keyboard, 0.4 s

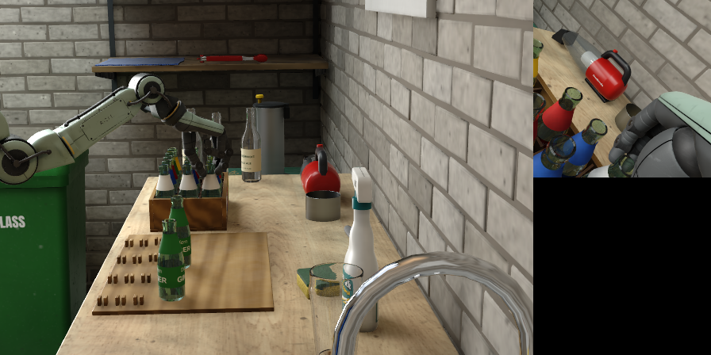R -145 419 1993, 14 99 6, 89 -15 43, 16, tips 20 37 149, 30 72 150, 8 73 149, -14 52 67. Base. Camera 1466, 0 22 98, 100 1 0

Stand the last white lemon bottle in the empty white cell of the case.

> r1 s1 x13 thumb -2 -20 5 index 1 10 3 middle 0 11 4
